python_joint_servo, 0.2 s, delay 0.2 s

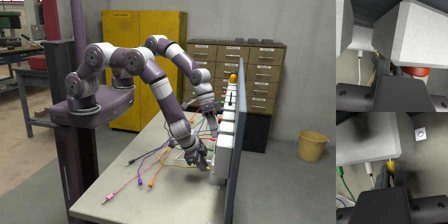R joints 10 42 38 71 72 27 -70, 561 -180 55, 38 37 -84, 0 -91 -40, 13. L joints -32 63 -10 65 5 35 32, 593 -168 199, 37 -29 -88, 0 -95 31, 13. Torso joints 724. Base. Camera 634 -1025 591, -24 91 -35, 96 27 2
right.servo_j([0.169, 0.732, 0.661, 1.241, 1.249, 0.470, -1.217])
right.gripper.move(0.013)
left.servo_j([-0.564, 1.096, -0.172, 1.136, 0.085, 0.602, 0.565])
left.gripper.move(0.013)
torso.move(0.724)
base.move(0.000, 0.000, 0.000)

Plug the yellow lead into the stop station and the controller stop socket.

right.servo_j([0.162, 0.782, 0.628, 1.184, 1.250, 0.464, -1.196])
right.gripper.move(0.000)
left.servo_j([-0.553, 1.135, -0.182, 1.079, 0.057, 0.586, 0.582])
left.gripper.move(0.000)
base.move(0.000, 0.000, -0.001)
